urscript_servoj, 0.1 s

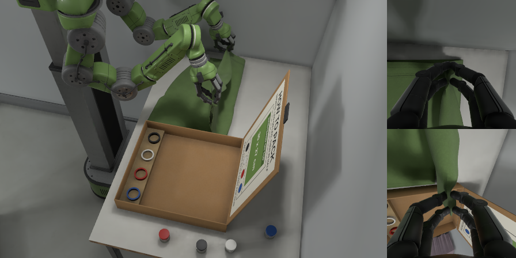R joints -20 -23 67 92 97 153 121, 478 -133 211, 40 -17 -90, 92 9 39, 1, tips 18 -12 146, 18 5 147, -18 8 148, -18 -8 148. L joints 3 -20 38 107 121 128 -52, 469 277 110, 36 25 -90, 93 -1 37, 0, tips 18 3 148, 18 -7 149, -18 -14 145, -18 4 146. Torso joints 690. Base. Camera 612 -1018 1220, -14 58 -80, 97 23 0
servoj([-0.3487, -0.4073, 1.1681, 1.6028, 1.6879, 2.6653, 2.1158]) # right
rq_move(253) # right
set_thumb([0.018, -0.012, 0.146]) # right
set_index([0.018, 0.005, 0.147]) # right
set_middle([-0.018, 0.008, 0.148]) # right
set_ring([-0.018, -0.008, 0.148]) # right
servoj([0.0563, -0.3512, 0.6685, 1.8682, 2.1076, 2.2375, -0.9100]) # left
rq_move(255) # left
set_thumb([0.018, 0.003, 0.148]) # left
set_index([0.018, -0.007, 0.149]) # left
set_middle([-0.018, -0.014, 0.145]) # left
set_ring([-0.018, 0.004, 0.146]) # left
set_torso([0.690])
set_base([0.000, 0.000, 0.0000])

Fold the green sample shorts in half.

servoj([-0.3460, -0.4001, 1.1626, 1.5993, 1.6927, 2.6626, 2.1172]) # right
rq_move(255) # right
set_thumb([0.018, 0.001, 0.141]) # right
set_index([0.018, -0.015, 0.136]) # right
set_middle([-0.018, -0.015, 0.136]) # right
set_ring([-0.018, 0.015, 0.136]) # right
servoj([0.0558, -0.3458, 0.6667, 1.8624, 2.1083, 2.2363, -0.9087]) # left
set_thumb([0.018, -0.014, 0.139]) # left
set_index([0.018, 0.017, 0.135]) # left
set_middle([-0.018, 0.003, 0.138]) # left
set_ring([-0.018, -0.015, 0.136]) # left
set_base([-0.046, 0.000, 0.0016])
